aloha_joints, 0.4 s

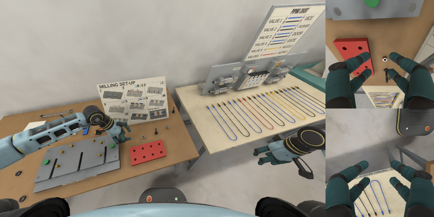R joints 109 120 -119 129 75 -86 -78, 268 -450 162, 0 0 -100, 0 100 0, 40, tips 19 -28 131, 19 28 131, -19 28 131, -19 -28 131. L joints 45 67 -67 116 -101 64 55, 406 205 106, 6 -34 -94, 98 21 -2, 34, tips 19 25 131, 19 -25 131, -19 -24 131, -19 24 131. Torso joints 822. Base. Head 0 50. Camera 128 0 668, 65 0 -76, 0 -100 0
[0.793, 1.175, -1.174, 2.017, -1.758, 1.110, 0.967, 0.30, 0.019, 0.025, 0.131, 0.019, -0.025, 0.131, -0.019, -0.024, 0.131, -0.019, 0.024, 0.131, 1.907, 2.098, -2.081, 2.251, 1.306, -1.508, -1.368, 0.35, 0.019, -0.028, 0.131, 0.019, 0.028, 0.131, -0.019, 0.028, 0.131, -0.019, -0.028, 0.131, 0.822, 0.000, 0.000, 0.000, -0.001, 0.868]

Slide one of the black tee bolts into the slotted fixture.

[0.955, 0.629, -1.224, 1.613, -1.707, 1.315, 0.594, 0.30, 0.019, 0.025, 0.131, 0.019, -0.025, 0.131, -0.019, -0.024, 0.131, -0.019, 0.024, 0.131, 1.906, 2.101, -2.080, 2.253, 1.306, -1.508, -1.370, 0.36, 0.019, -0.028, 0.131, 0.019, 0.028, 0.131, -0.019, 0.028, 0.131, -0.019, -0.028, 0.131, 0.822, 0.000, 0.000, 0.000, 0.000, 0.868]
